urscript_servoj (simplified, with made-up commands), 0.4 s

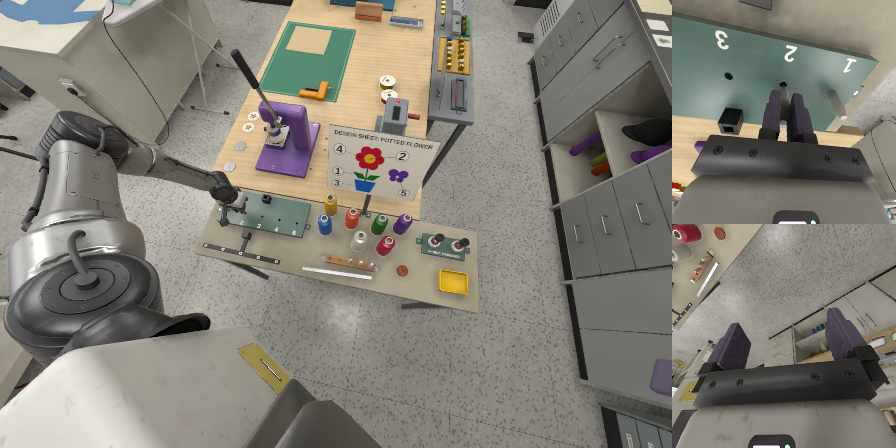R joints 132 71 -113 123 -69 98 -129, 384 -347 603, 0 0 -100, 0 -100 0, 94. L joints 54 76 -120 85 81 -24 45, 259 581 76, 0 0 -100, -47 89 0, 12. Torso joints 670. Base. Head 39 69. Camera 203 35 895, 28 23 -93, 63 -77 0
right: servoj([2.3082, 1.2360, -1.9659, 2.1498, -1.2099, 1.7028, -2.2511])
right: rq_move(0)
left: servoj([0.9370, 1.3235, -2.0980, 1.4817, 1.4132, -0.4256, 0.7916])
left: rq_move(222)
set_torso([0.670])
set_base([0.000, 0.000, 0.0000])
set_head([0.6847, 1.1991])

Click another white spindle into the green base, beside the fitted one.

left: servoj([0.9030, 1.2830, -2.0969, 1.4319, 1.4429, -0.3948, 0.7767])
left: rq_move(255)
